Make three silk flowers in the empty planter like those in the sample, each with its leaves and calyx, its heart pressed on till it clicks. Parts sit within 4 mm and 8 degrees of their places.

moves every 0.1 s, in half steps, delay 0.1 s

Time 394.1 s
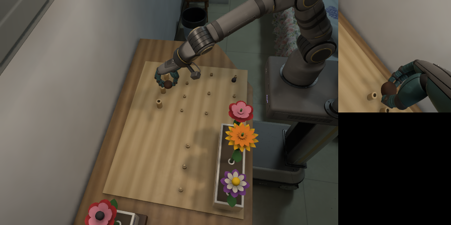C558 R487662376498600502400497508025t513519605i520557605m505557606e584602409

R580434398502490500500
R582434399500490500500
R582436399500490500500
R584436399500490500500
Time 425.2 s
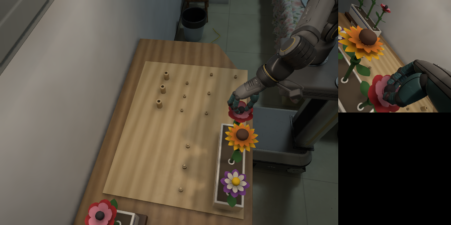C558 R539656347500600492400499493016t513524605i520551605m505553605e608603421

Rt500498500i500503500m500503500
Rt500496500i500504500m500504500
R499498502t500497500i500505500
Ri500504500m500503500
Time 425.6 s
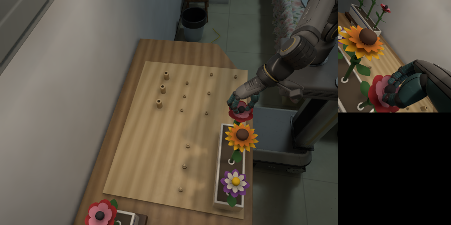C558 R539656347500600492400499493023t513520605i520556605m505557605e608603421

hold
hold
R500490502504500501500
R500482502511500501500
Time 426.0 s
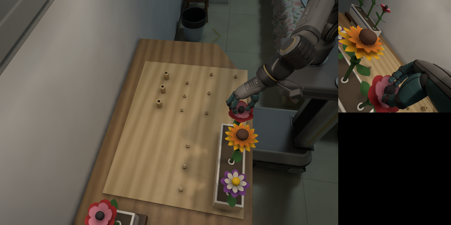C558 R539655346499600493400499493025t513520605i520558605m505558605e608603421

R500476502515500500500
R501476504515500500500
R501482504
hold
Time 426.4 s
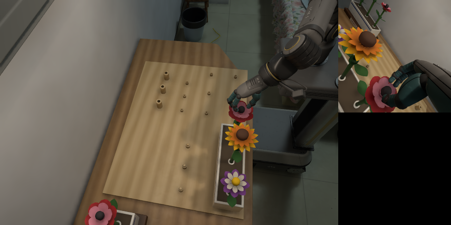C558 R540651347499600500400499492025t513520605i520558605m505558605e607605419

hold
Rt500504500i500497500m500498500
Rt500507500i500495500m500496500
Ri500495500m500496500
Rt500506500i500495500m500496500
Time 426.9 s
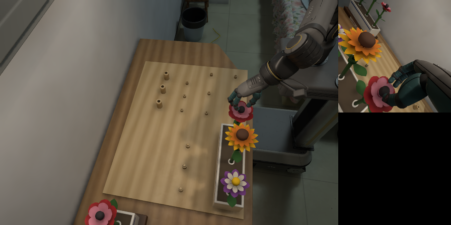C558 R540651347499600500400499492016t513525605i520554605m505555605e607605419

Rt500505500i500495500m500496500
Rt500504500i500495500m500496500
Rt500503500m500496500
Rt500501500i500499500m501500500
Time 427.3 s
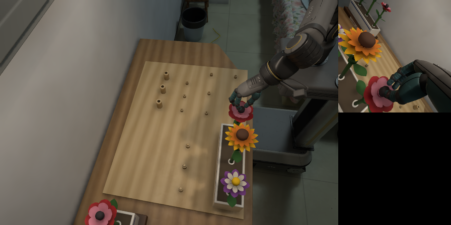C558 R540651347499600500400499492008t513530605i520549605m505551605e607605419

R499500502t500505498i500497499m500498499
R499508502t500501500i500499500m500498500
R499516502t500503499i500499500m500499500
R500522502t500505498i499498499m500498499
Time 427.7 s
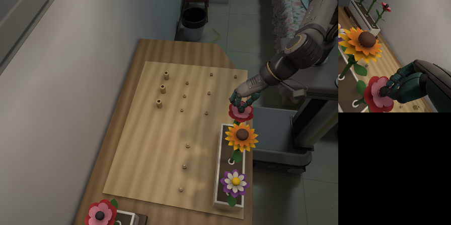C558 R539652347499600500400499492003t513533604i520547605m505549605e607605419

R500524502t500498500i500501500m500499500
R500530502i500501500m500498501
R499534502t500501500i500499500m500501501
R499534502t500506498i500497499m500499500
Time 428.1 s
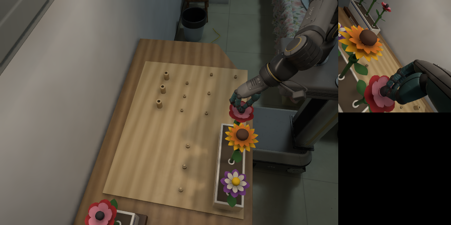C558 R540653347498600499400498492003t513531604i520546605m505548603e607604419

hold
R498532500m500499501
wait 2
R498522500
R498514500
R498504500
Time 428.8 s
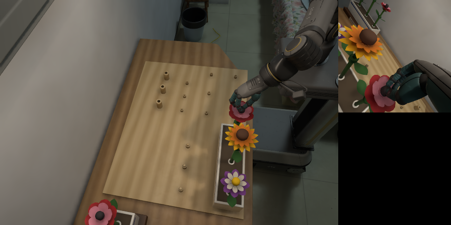C558 R540653347498600500400498492003t513532603i520546605m505548603e607605419

R500496500i499498499
R500496500t500501500i499501500m500502501
Rt500494501i500507501m500506501
R499498502t500488501i500511501m500509501
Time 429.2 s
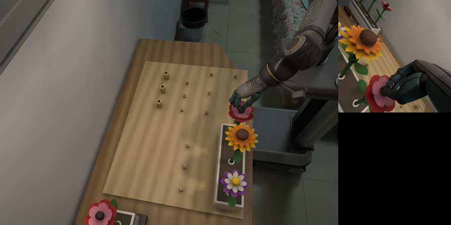C558 R540653347499600500400499492005t513532603i520548605m505550604e607605419

Rt500487501i500510500m500508501
hold
Rt500496500
Rt500499500
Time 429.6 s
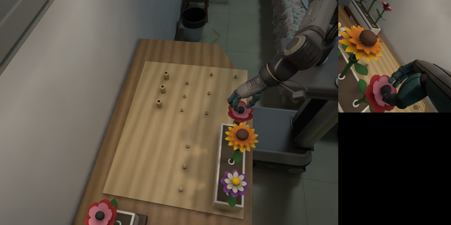C558 R540653347499600500400499492025t513520604i520558605m505558605e607605419

R500500502
R500508500
R500514500t500503500i500498500m500497500
R498514500t500505500i500496500m500495500
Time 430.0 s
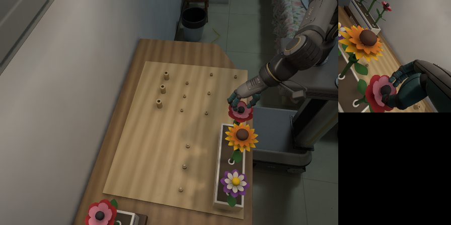C558 R540653347499600500400499492026t513520604i520558605m505558605e607605419

Rt500505500m500495500
Rt500504500i500496500m500494500
Rt500504500i500496500m500494500
R500500502t500499500i500496500m500499500
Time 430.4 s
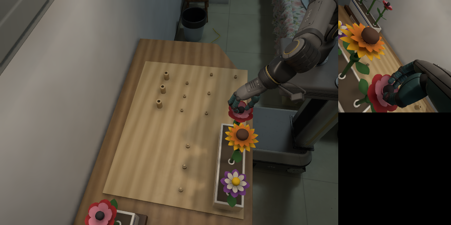C558 R539655347499600500400499492016t513525605i520554605m505552606e607605419

Ri500496500
Ri500496500
Rt500503499i500501500m500498499
Rt501508498i500499499m500496498
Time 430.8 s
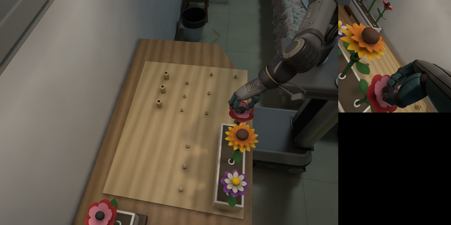C558 R540655346499600500400499492015t513524604i520551605m505551605e607605419

Rt500506499i500500499m500497499
R499496504i500498499m500497499
R499492502
hold
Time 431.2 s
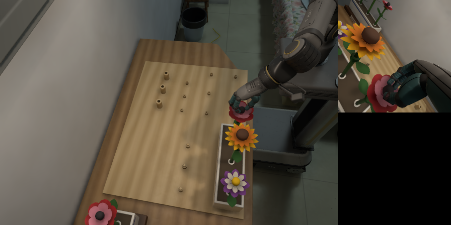C558 R540654347499600500400499492014t513525604i520551605m505551605e607605419

hold
R500496502
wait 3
R499502502
R499506502t500504499
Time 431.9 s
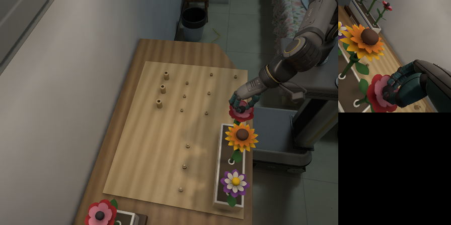C558 R540654347499600500400499492013t513525604i520551605m506551605e607605419

Rt500501500i500499500m500499500
R499504502t500499500i500501500m500501500
Rt500498500i500502500m500502500
Rt500498500i500503500m500502500
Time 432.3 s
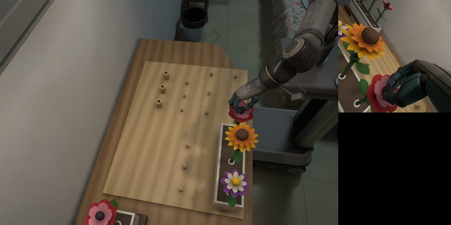C558 R539655347499600500400499492015t513524605i520551605m506552606e607605419

Rt500497500i500503500m500503500
Rt500496500i500504500m500505500
Rt500498500i500504500m500505500
hold
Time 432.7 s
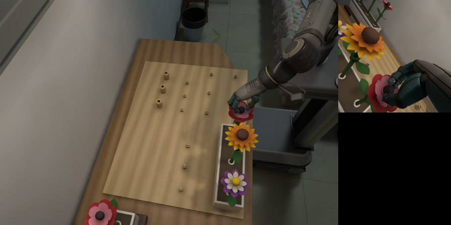C558 R539655347499600500400499492024t513520605i520556605m506557605e607605419

hold
Ri500501501
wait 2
R500488502
R500474502t500498500i500502500m500502500
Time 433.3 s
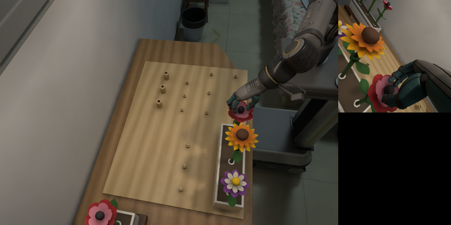C558 R539655347499600500400499492025t513520605i520558606m506559606e607605419

R502448501t500493500i500508500m500507500
R509424502t500487500i500513500m500512500
R527408500t500488500i500512500m500511500
R550404496
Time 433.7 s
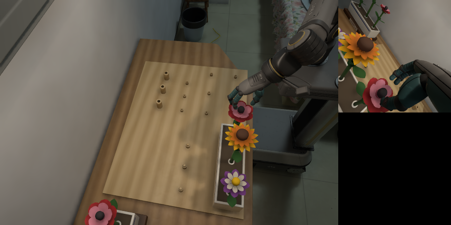C558 R541644346499600500400499492046t513510605i521569606m506569606e608605418

R572422490
R582448490
R570472491
R552488495
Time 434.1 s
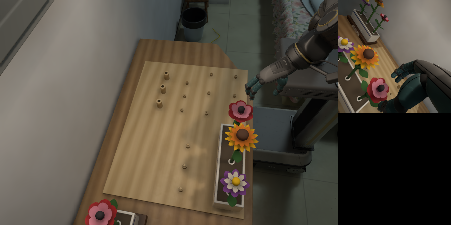C558 R554633344499600500400499492053t513507605i521572606m506572606e613602419

hold
R511498501
hold
hold
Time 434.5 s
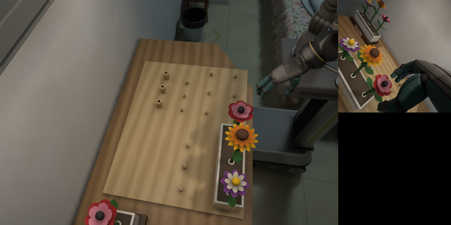C558 R557633344499600500400499492053t513507605i521572606m506572606e614601419

R499500502
hold
hold
hold
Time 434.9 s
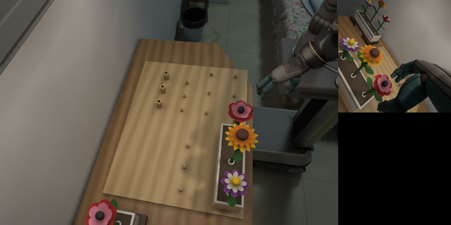C558 R557633343499600500400499492053t513507605i521572606m506572606e614601419

hold
hold
hold
hold
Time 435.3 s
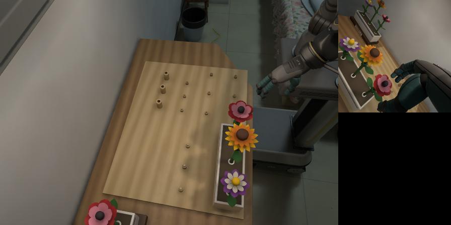C558 R557633343499600500400499492053t513507605i521572606m506572606e614601419

done
